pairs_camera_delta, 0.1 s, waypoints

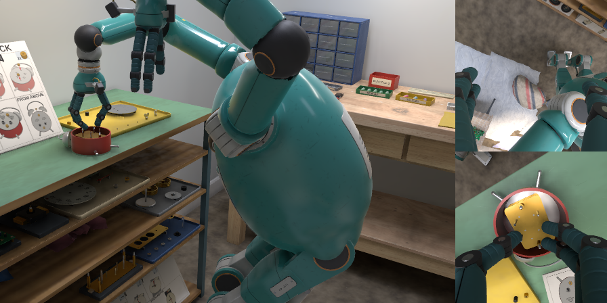R -384 -81 1497, -6 93 36, -80 17 -58, 24, tips 0 -20 144, 12 21 146, -12 20 146. L -143 -144 1005, -6 93 36, 11 -35 93, 126, tips 0 75 145, 12 -74 147, -12 -74 147. Base. Camera 559, 6 -93 -36

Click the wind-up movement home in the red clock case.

R: position x=+1 y=+0 z=+0 rotation rx=+0.1 ry=-0.4 rz=-0.1 grip=+4 thumb thumb_x=+0 thumb_y=-3 thumb_z=+1 index index_x=+0 index_y=+1 index_z=+1 middle middle_x=+0 middle_y=+1 middle_z=+1 | base forward=+0 left=+0 turn_left=+0.0
